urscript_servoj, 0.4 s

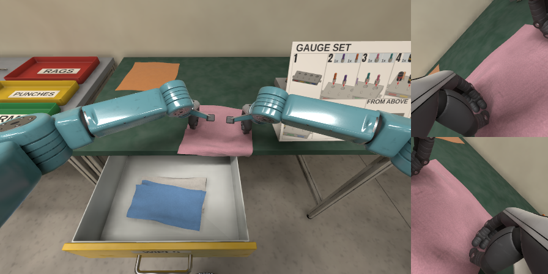R joints 82 33 -86 97 39 -74 74, 591 -139 863, 1 0 -100, 100 -8 1, 8, tips 16 40 120, 21 59 123, 4 66 124. L joints 81 18 -82 83 40 -70 63, 613 43 863, 1 0 -100, -99 12 -1, 7, tips 17 -41 120, 20 -60 123, 4 -66 123. Torso joints 260. Base. Head 0 49. Camera 165 0 1312, 66 0 -75, 0 -100 0
servoj([1.4363, 0.5824, -1.4935, 1.6946, 0.6852, -1.2947, 1.2982]) # right
rq_move(235) # right
set_thumb([0.016, 0.040, 0.120]) # right
set_index([0.021, 0.059, 0.123]) # right
set_middle([0.004, 0.066, 0.124]) # right
servoj([1.4150, 0.3156, -1.4364, 1.4446, 0.6920, -1.2246, 1.0946]) # left
rq_move(237) # left
set_thumb([0.017, -0.041, 0.120]) # left
set_index([0.020, -0.060, 0.123]) # left
set_middle([0.004, -0.066, 0.123]) # left
set_torso([0.260])
set_base([0.000, 0.000, 0.0000])
set_head([0.0001, 0.8501])

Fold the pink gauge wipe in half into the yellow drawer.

servoj([1.4359, 0.5820, -1.4930, 1.6934, 0.6864, -1.2942, 1.2974]) # right
rq_move(170) # right
set_thumb([0.015, 0.023, 0.124]) # right
set_index([0.021, 0.069, 0.125]) # right
set_middle([0.004, 0.070, 0.127]) # right
servoj([1.4132, 0.3155, -1.4366, 1.4433, 0.6939, -1.2236, 1.0939]) # left
rq_move(166) # left
set_thumb([0.015, -0.023, 0.124]) # left
set_index([0.021, -0.072, 0.126]) # left
set_middle([0.004, -0.071, 0.126]) # left
set_base([0.000, 0.000, 0.0001])
